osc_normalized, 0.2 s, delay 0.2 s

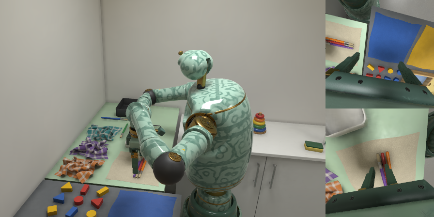R 392 0 48, 0 0 -100, -100 0 0, 28. L 329 296 203, 0 0 -100, -1 100 0, 110. Base. Camera 110 1235 857, 13 -91 -40, -99 -15 3

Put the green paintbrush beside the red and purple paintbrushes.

[0.108, -0.187, 0.039, 0.000, 0.000, 0.000, 0.49, 0.000, 0.000, 0.000, 0.000, 0.000, 0.000, -1.00, 0.000, 0.000, 0.000]
